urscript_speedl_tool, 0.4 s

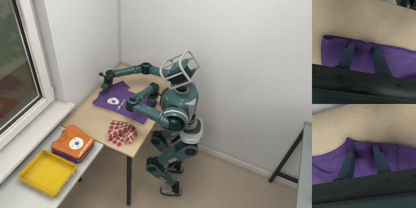R -311 1633 1776, -26 96 13, 42 0 91, 38. L 91 1635 1622, 0 100 -1, -42 -1 -91, 38. Base. Camera 1649, 5 70 71, 100 -7 0

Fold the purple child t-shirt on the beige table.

speedl(in_tool([-0.001, -0.010, 0.000, 0.00, 0.00, -0.01]), a=5) # right
rq_move(192) # right
speedl(in_tool([-0.001, 0.009, 0.000, 0.01, 0.00, 0.00]), a=5) # left
rq_move(191) # left
set_base([0.000, 0.000, 0.000])
